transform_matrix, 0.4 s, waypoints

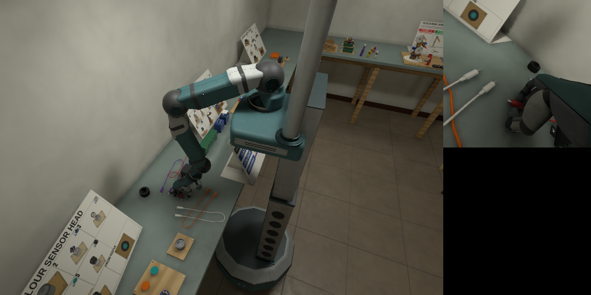R 382 194 -4, -4 16 -99, 97 26 0, 9, tips 18 30 106, 18 64 108, 6 44 74. Base. Camera -53 797 1043, 24 -68 -70, -94 -34 0
matrix: -0.256 0.966 -0.043 0.382 0.953 0.259 0.159 0.194 0.165 -0.001 -0.986 -0.004; gripper: 0.009; thumb: 0.018 0.030 0.106; index: 0.018 0.064 0.108; middle: 0.006 0.044 0.074
base: 0.000 0.000 0.000

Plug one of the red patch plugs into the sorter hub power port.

matrix: -0.255 0.966 -0.042 0.382 0.953 0.258 0.158 0.194 0.164 0.000 -0.987 -0.003; gripper: 0.002; thumb: 0.018 0.034 0.106; index: 0.019 0.057 0.108; middle: 0.006 0.044 0.073
base: 0.001 0.000 0.001
